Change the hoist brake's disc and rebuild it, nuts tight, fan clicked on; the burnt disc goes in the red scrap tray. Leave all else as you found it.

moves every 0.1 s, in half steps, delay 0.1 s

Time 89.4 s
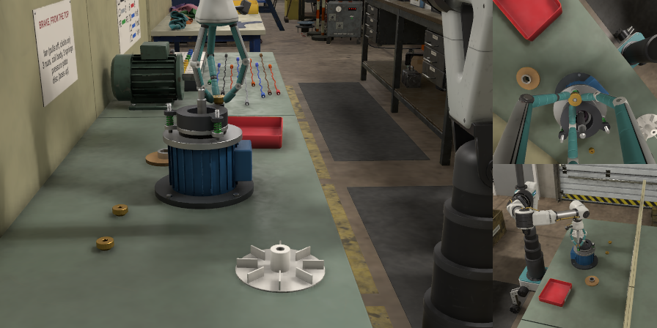C519 R484575560500600500534500406022t500483698i512513699m483504699e537487630

R504498498500470500500
R504498498500468500500i484472490m530500490
R504498498500466500500
R506498499502464501500i479476489m525496490
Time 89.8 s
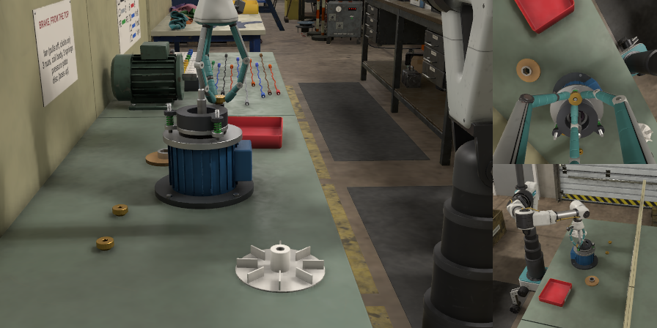C519 R484575560500600500549500413022t500483698i518506700m489511699e537488630

R507498500502464501500i474486489m518488491
R509498501500472500500i471490490m514485493
Ri470491490m513484493
R508498503
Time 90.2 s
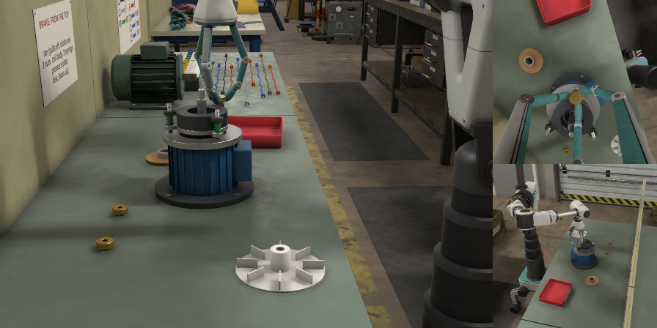C519 R484575559499600500564500423022t500484698i520503700m491512698e537489630

R506498502i472489489m517485491
hold
Ri473487489m520485491
R506498499502482501500t500515495i475488490m518486491e503494500
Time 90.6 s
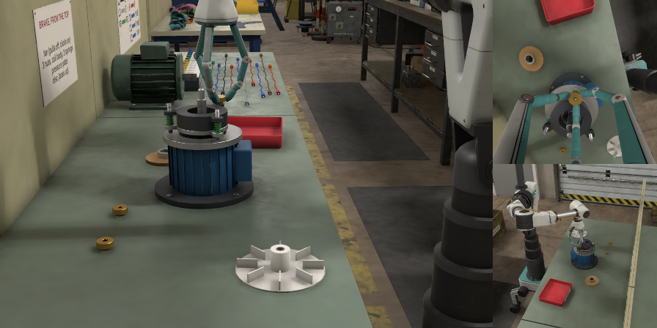C519 R484575560500600500565500424021t500484698i517507700m487510699e537489630

R506498499502436501500t501514496i477489491m517487492
R506498499502390501500t501513496i478490492m516487493
R503498500501358498500t501512497i481490493m515490494
R503498500501344498500t501508498i487492495m512494496e498516503
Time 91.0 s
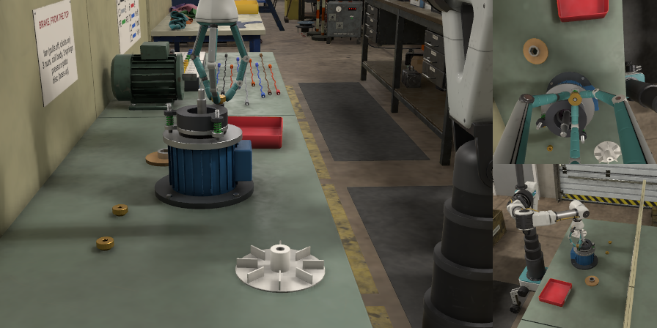C519 R484574560499600500588501453022t500483698i515509699m485508699e537489631

R501498498501340498500i487491495m512495496
R501498498500338500500t501510497i486490494m514494495
R503498500500338500500t501512496i484489494m516493494e503516507
R503498500500338500500t501513496i483488493m518492493
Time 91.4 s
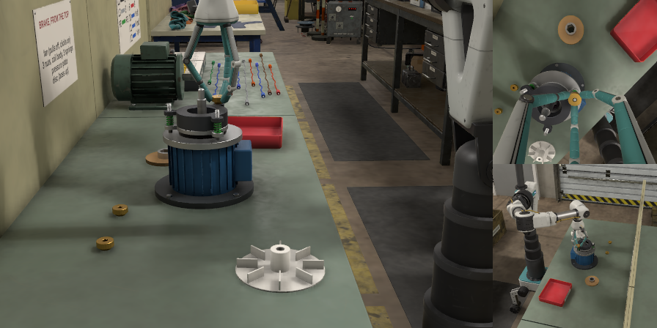C519 R484574560500600500593500538022t500482699i515509699m484508699e537492631

R503498500500336500500
R501498498500336500500i483489493e503514507
R501498498500336500500m517492494
R501498498500338500500
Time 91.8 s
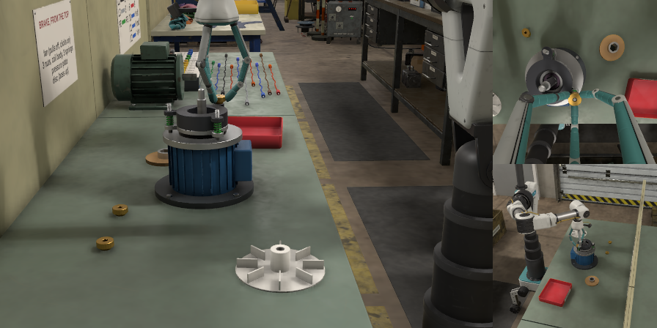C519 R484574560500600500528500596022t500482699i515508699m485508699e536494631

R501498498500338500500e504512508
R501498498500338500500
R503498500500336500500
R501498498500336500500e502510504
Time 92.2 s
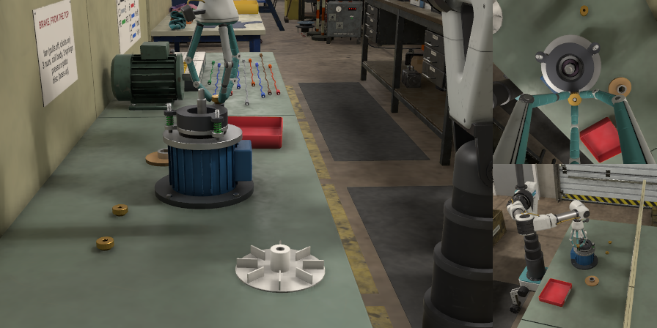C519 R484574560500600500443500582022t500483699i515508699m485508699e536495632

R501498498500336500500
R501498498500338500500
R502498497500338500500e500512503
R501498498500356500500
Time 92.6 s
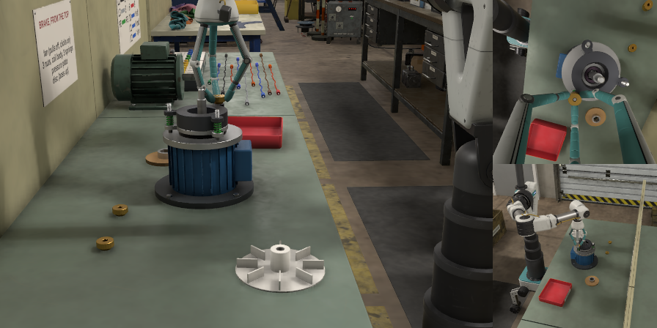C519 R484574560500600500400500506022t500483699i515508699m485508699e536497632

R501498498502402501500
R501498498502448501500t501511497i484491494m514492495
Rt501508498i487493496m510494497
Rt501509497i486492495m511494496
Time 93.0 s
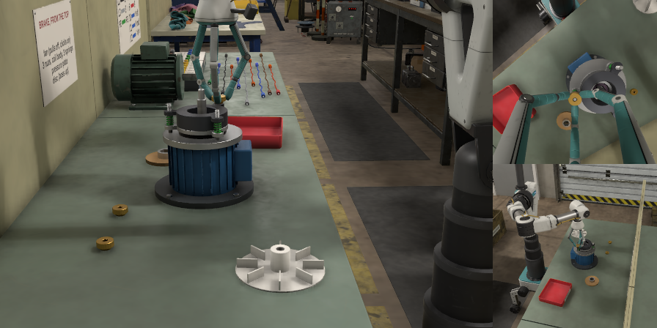C519 R484574560500600500411500455022t500483699i516508699m485508699e536498632

R501498498500498500500t501511497i484491494m513493495
Rt501512496i483489493m515492494
Rt501513496i482489493m516491494
Rt501511497i485491494m514493495
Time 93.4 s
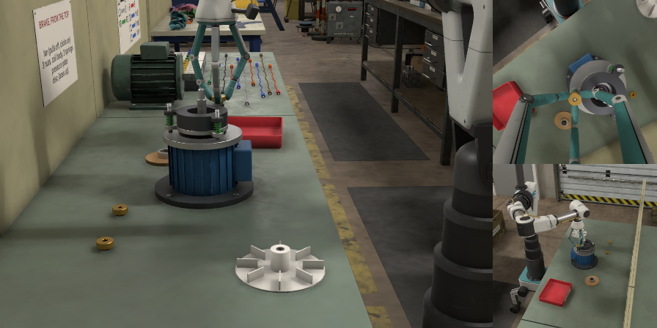C519 R484574560500600500412500453022t500483699i516508699m485508699e536498632

Rt500504499i493496498m506497498
R504498498500502500500t500499500i500501500m499500500
R504498498500540500500t500499500i501501500
R504498498500588500500t500498500i501501500m498501500e505498503
R502498497500630500500t500498500i501501500m498501500
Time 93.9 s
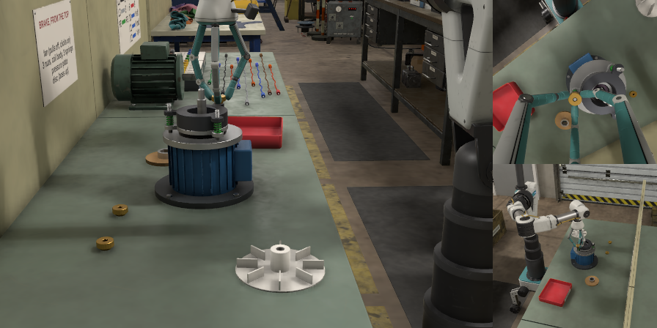C519 R484574560500600500407500462026t500481699i518509700m484509699e536498632

R502498497500652500500t500496500i504502500m496502500e504490501
R501498498500660500500t500493500i507505499m493504500
R501498498500662500500
R501498498500662500500t500496500i503502500e506488502
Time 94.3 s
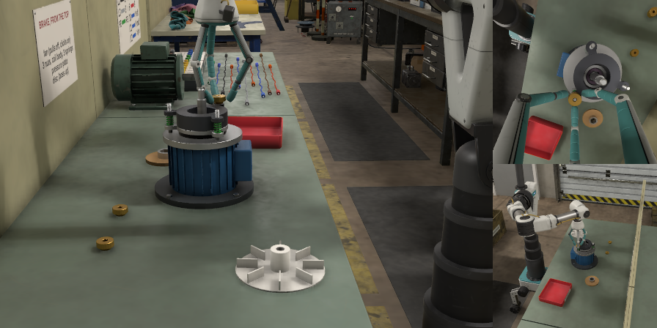C519 R484574560500600500409500541039t500474699i523513699m478513699e536496632

R502498497500662500500
R502496497502662501500
R502496497502662501500
R503498500502664501500e504492501
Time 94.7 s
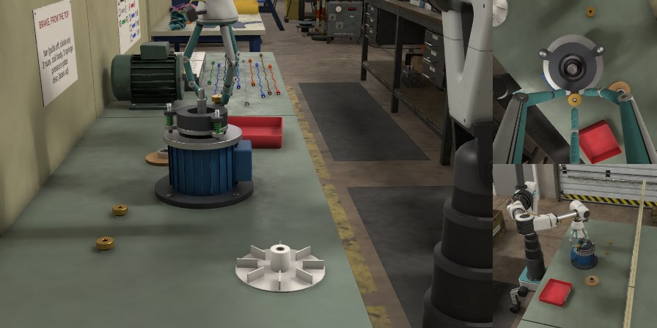C519 R484574560500600500475500597043t500472699i525514700m476514699e536494631

R503498500500664500500t500500501
R504498498499664502500e507488500
R502496497499662502500
R502498497500662500500
